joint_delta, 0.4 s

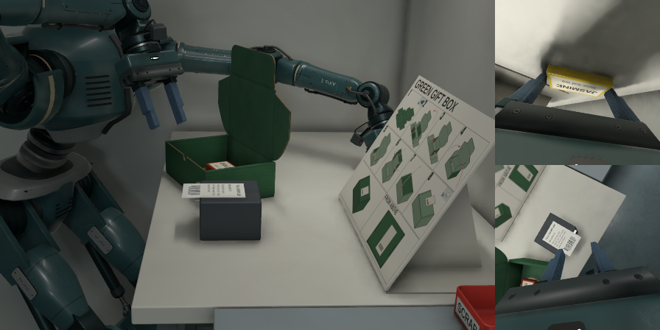R joints 142 48 -111 132 -83 87 -83, 382 -200 209, 47 -18 -87, -34 -94 1, 50. L joints 86 28 -96 40 -71 50 -27, 730 243 17, 49 -32 -81, 55 84 0, 110. Torso joints 249. Base. Camera 981 -1169 487, -39 87 -30, 91 42 2

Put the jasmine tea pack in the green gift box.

L503500495505494498510493
